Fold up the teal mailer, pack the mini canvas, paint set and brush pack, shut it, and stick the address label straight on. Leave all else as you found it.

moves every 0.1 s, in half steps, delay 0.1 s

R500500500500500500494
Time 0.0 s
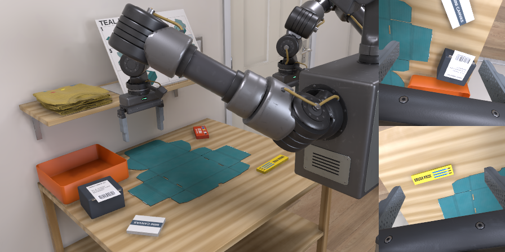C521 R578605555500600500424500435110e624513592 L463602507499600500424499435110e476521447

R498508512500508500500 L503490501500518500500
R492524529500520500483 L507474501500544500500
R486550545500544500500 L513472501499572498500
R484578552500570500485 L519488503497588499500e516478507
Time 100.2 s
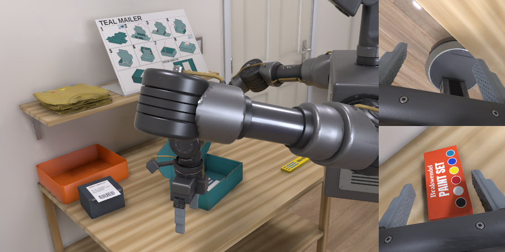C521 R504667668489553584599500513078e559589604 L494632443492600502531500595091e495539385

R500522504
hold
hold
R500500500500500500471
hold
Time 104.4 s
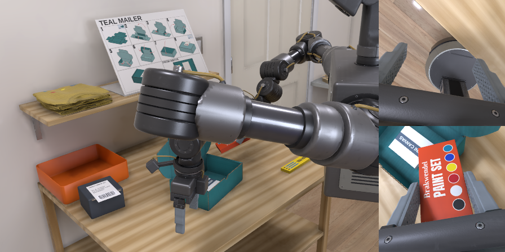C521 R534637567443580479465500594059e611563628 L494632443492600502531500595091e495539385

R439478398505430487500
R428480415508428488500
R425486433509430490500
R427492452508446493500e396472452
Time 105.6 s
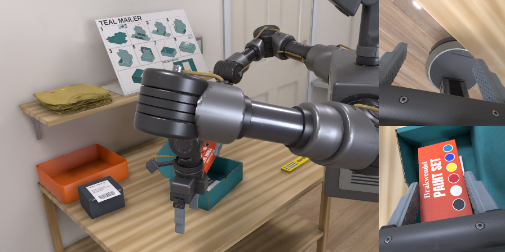C521 R509639546472586458417500556059e572556614 L494632443492600502531500595091e495539385

hold
R500532500
R500564500
R503590501
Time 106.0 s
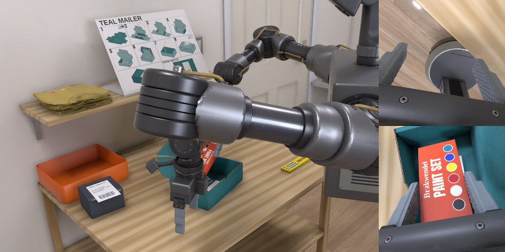C521 R509642546472587458417500556059e571557614 L494632443492600503531500595091e495539385

R499586503
R501566502
R500544500
R502528499
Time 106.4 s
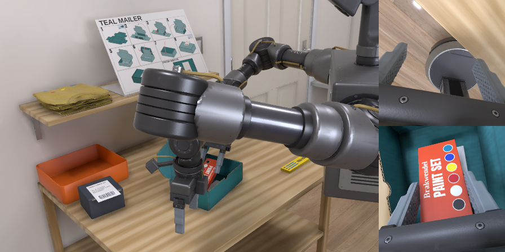C521 R509658546472586458417500556059e569569613 L494632443492600502531500595091e495539385

R502526499
R503528501
R502534499e488512492
R500538500
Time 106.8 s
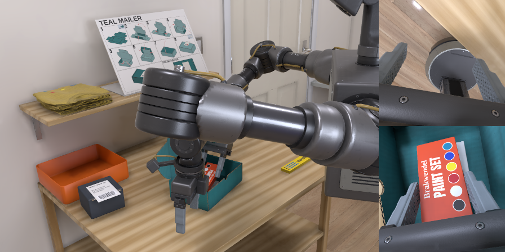C521 R509661546471586457417500556060e569571614 L494632443492600503531500595091e495539385

R499532498
R499528498 L499500498
R502520499
hold
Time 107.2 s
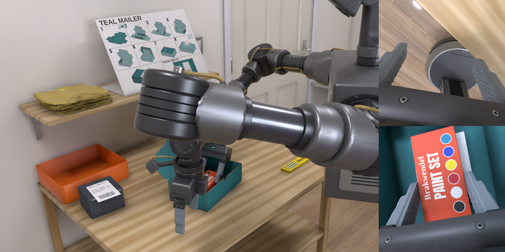C521 R509666546471586457417500556060e568574613 L494632442492600503531500595091e495539385

R503508501
hold
L500500500
hold
R500500500500500500500
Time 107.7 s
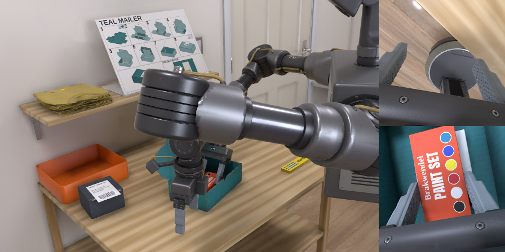C521 R509667546471586457417500556059e568575613 L494632442492600503531500595091e495539385

hold
hold
hold
R500500500500500500500
hold
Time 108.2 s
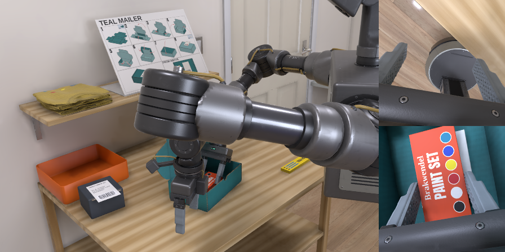C521 R509667546471585457417500556059e568575613 L494632443492600502531500595091e495539385

hold
hold
R500500500500500500512
hold
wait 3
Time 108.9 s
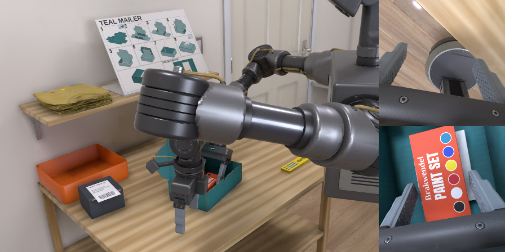C521 R509667546471585457417500556071e568575613 L494632443492600502531500595091e495539385

hold
R502490499505500496500
R502476499509498494500
R500448500
R500422500
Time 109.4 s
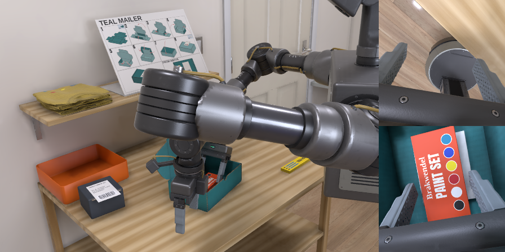C521 R509663546473587460417500555071e567571612 L494632443492600502531500595091e495539385

R500404500502500499500
R504402498
R512416493505500496500
R524436484510500492500e492438486
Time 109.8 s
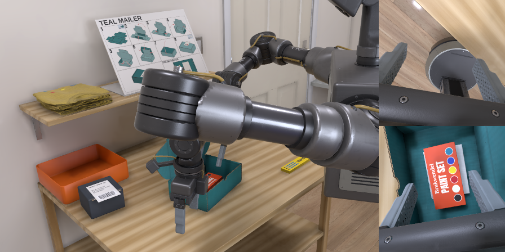C521 R510645546474588461417500555071e569560613 L494632443492600502531500595091e495539385

R549468467515500489500e477448475
R572498455520500485500e462458466
R576514463527500481500
R557516486535500475500
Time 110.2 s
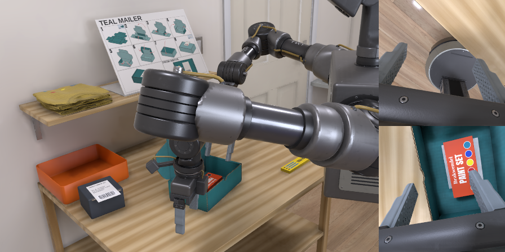C521 R521642539481594472417500555071e563551607 L494632443492600502531500595091e495539385

R501516523539500473500
R453516549538500476500
R447510545524500484500
R473506524
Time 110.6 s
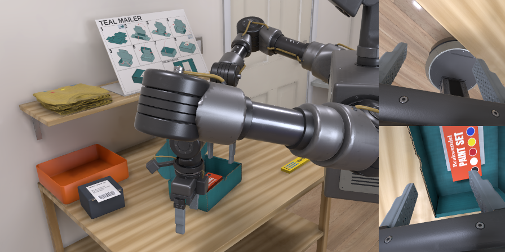C521 R517645545496600494417500556071e551546594 L494632442492600503531500595091e495539385

hold
hold
hold
B500500496
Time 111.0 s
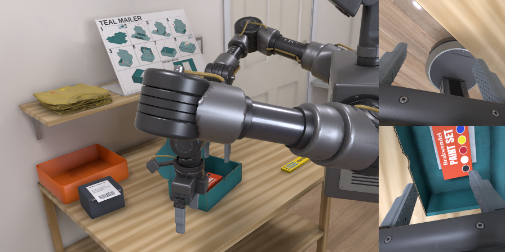C521 R517645546497600494417500555071e551546593 L494632443492600502531500595091e495539385

B500500483
R501500502 B500500464
R504500505500500500500 L502498506 B500500447
B500500437
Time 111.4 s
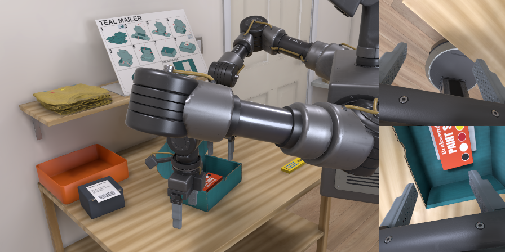C521 R522645552496600495421500561071e557546596 L492632450492600503537500593091e491539391

L500498506 B500500435
B500500439
R499498498 B500500451
L500500496 B500500467
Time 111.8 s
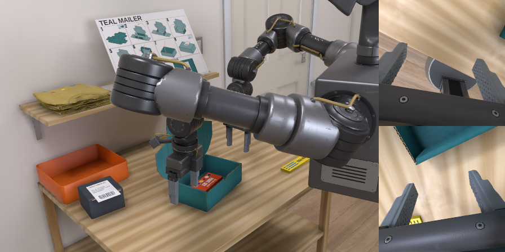C521 R541645570495600495434500575071e586546607 L492632476493600504554500584091e478539420

R499498498
R497500497 L500500494
R496500495
hold
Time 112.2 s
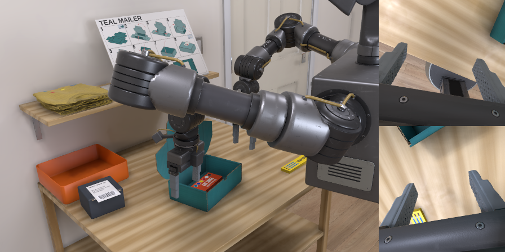C521 R543645571495600496436500577071e589546607 L492632479493600505556500583091e477539423

hold
hold
R539488510493498509497
R577480518487496516493
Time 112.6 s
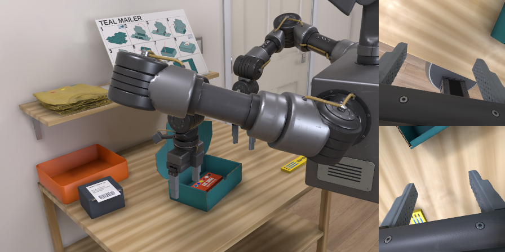C521 R543645571495600495436500576071e589546607 L492632478493600505556500583091e477539423

R613492529484494519500
R626516533485494517489
R630536533486496514500
R625546531487496512500
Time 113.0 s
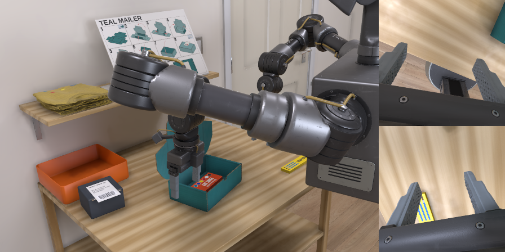C521 R564645576484598486433500574060e613549619 L493632478493600505556500583091e477539423

R622552528487496512500
R619556527489496511500
R618564523490498508500
R603564519494498507500e639562480
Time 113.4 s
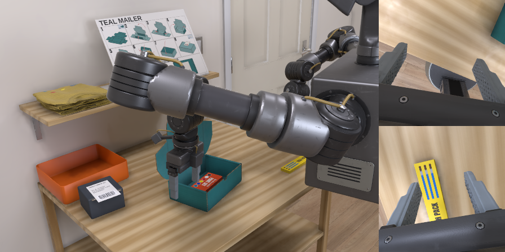C521 R586655582477595478431500573060e647562625 L492632478493600505556500583091e477539423

R567544510e586540482
R528520504e537520491 Le500502500
hold
hold
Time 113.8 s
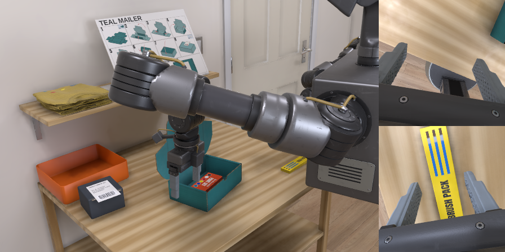C521 R598662583475594476431500572060e666571622 L492632478493600505556500583091e477539423

hold
R499522498
R497542497
R497552497
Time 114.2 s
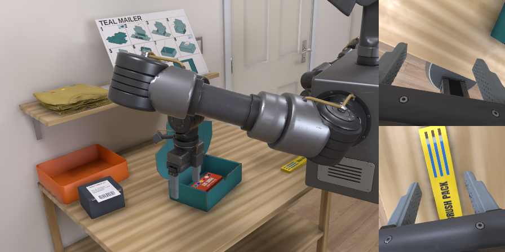C521 R597666583475594476431500572060e665572622 L492632478493600505556500583091e477539423

R497542497e490526502
R499526498
hold
hold
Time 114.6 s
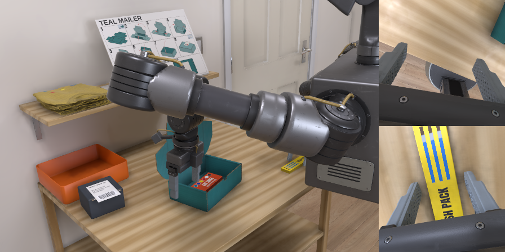C521 R597672583475594476431500572060e663576622 L492632478493600505556500583091e477539423

R500498500500500500469
hold
hold
R500500500
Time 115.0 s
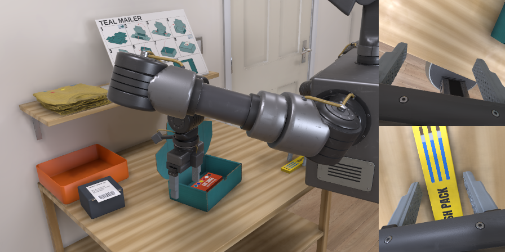C521 R597671583475594476431500572043e663576622 L492632478493600505556500583091e477539423

hold
hold
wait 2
R496464500
R485426500
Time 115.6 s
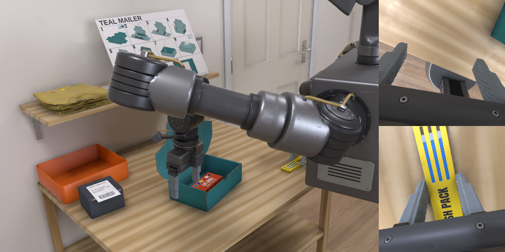C521 R597671583475594476431500572038e663576622 L492632478493600505556500583091e477539423

R453402495
R419406488
R387420473
R370432458e348450514
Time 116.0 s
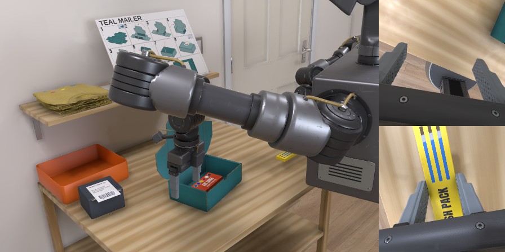C521 R590656582475594476431500572038e659570624 L493632478493600505556500583091e477539423

R368444441500502500500e334450501
R371450432500506500500e335452487
R380456424500508500500e342460474
R386462421500508500500e351466463
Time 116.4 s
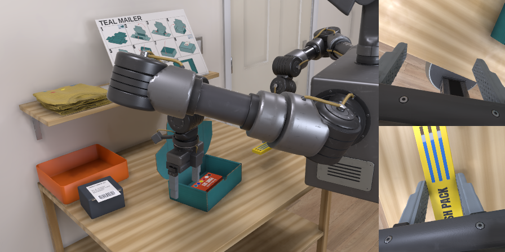C521 R565645573475594477432500573038e629561624 L492632478493600505556500583091e477539423

R384464418501508502500e355468451
R384468416501508502500e358470439
R379470415501508502500e365474430
R376474419498508501500e376480423
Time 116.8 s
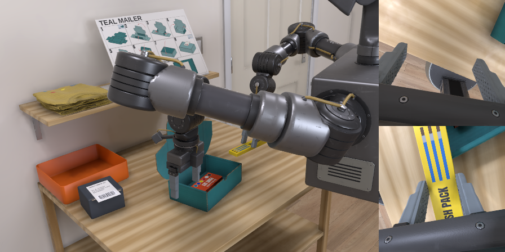C521 R541638556474594479436500577038e594553612 L492632478493600505556500583091e477539423

R372482429498510501500
R373494442499510503500
R382518460501508502500
R403542479
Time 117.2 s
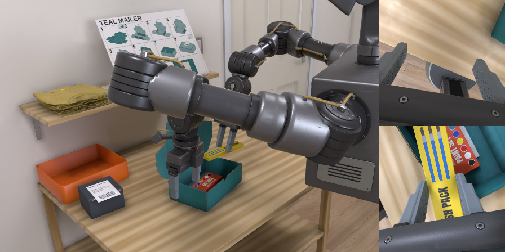C521 R517635542473594479441501581038e574553598 L492632478493600505556500583091e477539423

R438564495
R471570503
R493552505
hold
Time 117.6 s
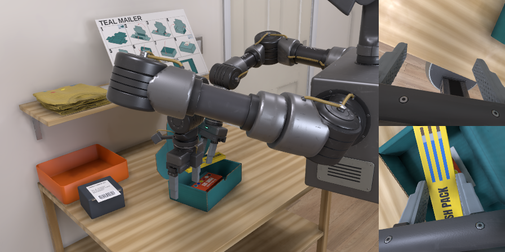C521 R506646540472594480442500581038e568561593 L492632478493600505556500583091e477539423

hold
hold
hold
hold
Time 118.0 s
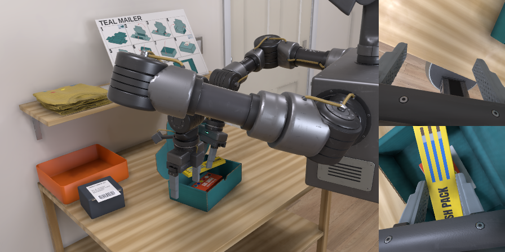C521 R506648541472594480442500581038e569562593 L492632478493600505556500583091e477539423

hold
R501500502
R501500502
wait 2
R501524497
R503548497
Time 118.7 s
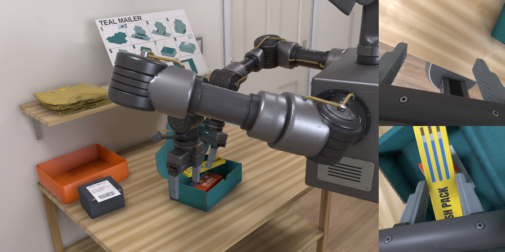C521 R506648541472594480442500581038e569562593 L492632478493600505556500583091e477539423

R503566497
R501564497
R500550500
R500534500
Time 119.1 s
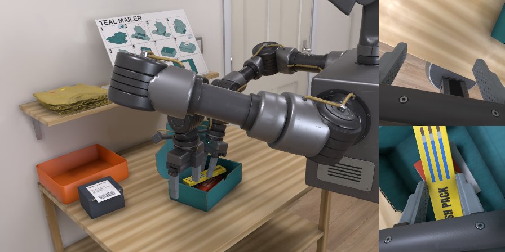C521 R506659541472594480442500581038e568571592 L492632478493600505556500583091e477539423

R500518500
R502514499
hold
hold
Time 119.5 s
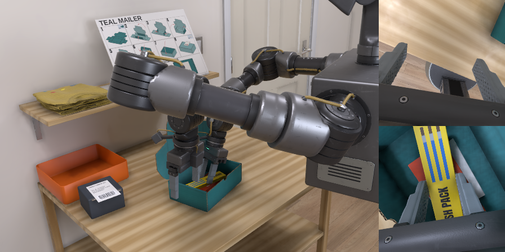C521 R506663541472594480442500581038e568573592 L492632478493600505556500583091e477539423

hold
R500500500500500500500
hold
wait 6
R500500500500500500513
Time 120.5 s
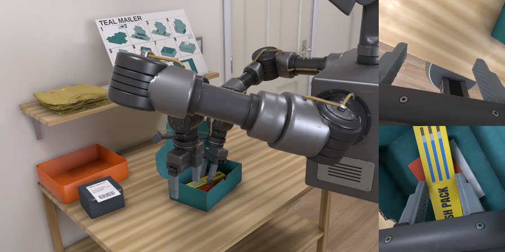C521 R506662541472594480442500581038e568573593 L492632478493600505556500583091e477539423

hold
hold
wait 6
R501500497
hold
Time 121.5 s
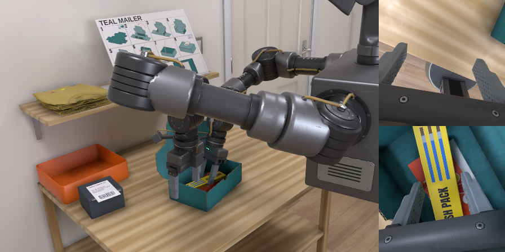C521 R506663541472594480442500581051e568573592 L492632478493600505556500583091e477539423

hold
hold
R500488500 L497468508507530506494
R500476500 L489438520512562513479
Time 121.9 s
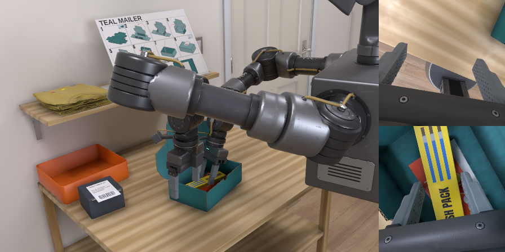C521 R506663540472594480442500581051e568573592 L492632478493600505556500583091e477539423

R500452500 L471422546519586516500
R502436499 L455428570523594514467e509486464
R501426502 L441438593524590512500e503498481
R501426502 L433444605523584508481e500500504
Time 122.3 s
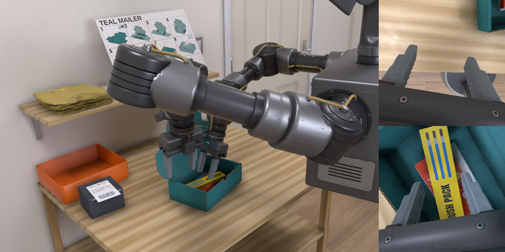C521 R506653540471594480442499581051e569565593 L486618488491597522591499541054e479535415

R511420506 L431450612523580504500
R526416511499500498496 L433454611524580501495
R548420523 L438470601527586498500
R566426540499498498493 L447492587526590496500
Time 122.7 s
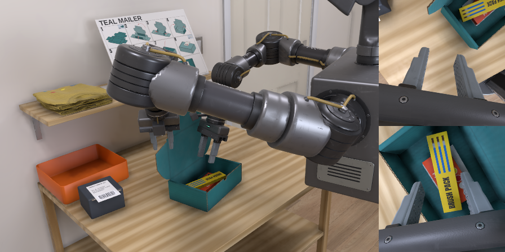C521 R508640541471594480442500581051e571557595 L475610506503593535600499496036e478536420

R574426560 L462538561521578494500
R575424577500498500497 L478572537517558493500
R560422590499492503500e604452559 L491568515509530496500
R541420596495486504497e603460551
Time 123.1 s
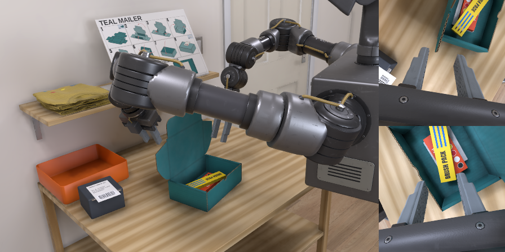C521 R521626551472594480441500581041e585548605 L467615519527587540585498448036e476543432

R516420602493482505500e589468539
R496422607491480506500e566476525
R473432608492478507500e536478509 L503500501
R454446603490476508500
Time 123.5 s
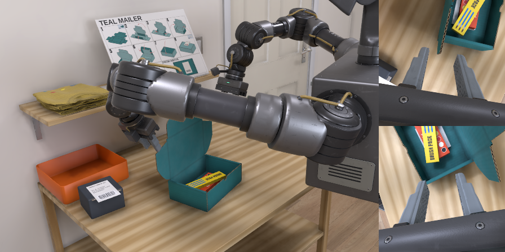C521 R525609573471592472432501573038e604540613 L467618519529587541583499444036e475545433

R447490588489470509500
R453536569489468509497
R471576540492476507500
R486586519496488506500
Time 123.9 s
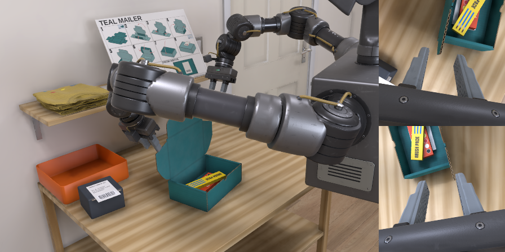C521 R516609588473587460419502559035e599544612 L467619519529587541583499444036e475545433

R499562503499496503500
hold
hold
hold
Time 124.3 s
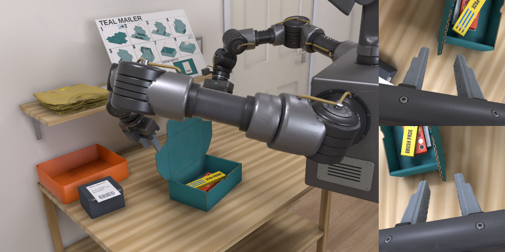C521 R515619590473586458417501556035e598549613 L467619519529587541583499444036e475545433

R500500500
hold
hold
hold
